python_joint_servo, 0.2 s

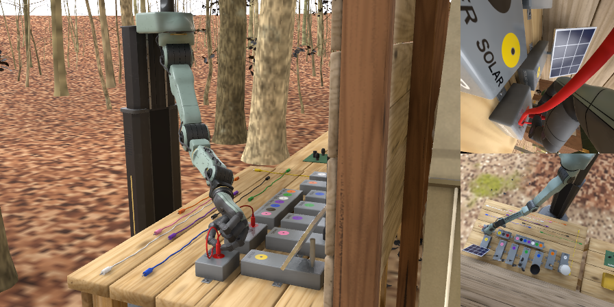R joints 29 41 45 -24 -22 -42, 789 -463 70, 16 -83 -53, 99 17 2, 1, tips 22 41 129, 24 67 131, 8 54 76, -14 52 67. Torso joints 638. Base. Camera 1702 -1325 625, -69 69 -23, 71 70 -2
arm.servo_j([0.500, 0.710, 0.780, -0.423, -0.377, -0.727])
arm.gripper.move(0.001)
arm.move_thumb(0.022, 0.041, 0.129)
arm.move_index(0.024, 0.067, 0.131)
arm.move_middle(0.008, 0.054, 0.076)
arm.move_ring(-0.014, 0.052, 0.067)
torso.move(0.638)
base.move(0.000, 0.000, 0.000)

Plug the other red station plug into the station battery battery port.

arm.servo_j([0.502, 0.710, 0.776, -0.417, -0.368, -0.725])
arm.move_thumb(0.022, 0.046, 0.127)
arm.move_index(0.025, 0.062, 0.128)
arm.move_middle(0.008, 0.053, 0.076)
